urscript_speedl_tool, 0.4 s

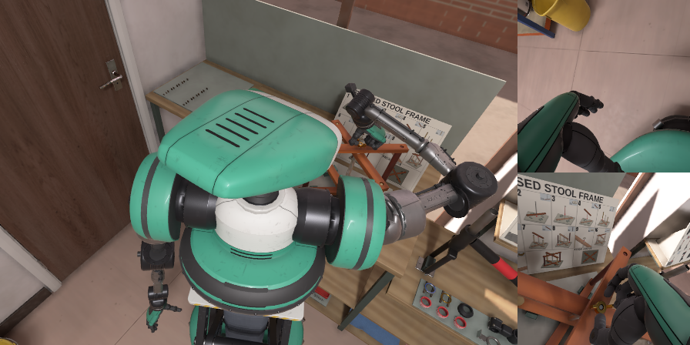R 386 697 751, -11 99 8, 98 10 17, 16, tips 17 24 107, 17 67 108, 6 43 66, -10 42 58, -22 41 52. L -302 1384 400, 47 88 -1, 84 -45 29, 96, tips 15 12 123, 21 -106 124, 4 -106 125, -13 -107 122, -28 -104 102. Base. Camera 1829, 4 75 66, 100 -6 0

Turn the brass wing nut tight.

speedl(in_tool([0.003, -0.001, -0.028, 0.02, -0.02, -0.03]), a=5) # right
rq_move(211) # right
set_thumb([0.002, 0.007, 0.001]) # right
set_index([0.000, 0.000, 0.000]) # right
set_middle([0.000, 0.000, 0.012]) # right
set_ring([0.000, -0.001, 0.010]) # right
set_little([0.000, -0.002, 0.010]) # right
speedl(in_tool([0.000, 0.000, 0.000, 0.00, 0.00, 0.00]), a=5) # left
rq_move(0) # left
set_thumb([0.000, 0.000, 0.000]) # left
set_index([0.000, 0.000, 0.000]) # left
set_middle([0.000, 0.000, 0.000]) # left
set_ring([0.000, 0.000, 0.000]) # left
set_little([0.000, 0.000, 0.000]) # left
set_base([0.000, 0.000, 0.000])
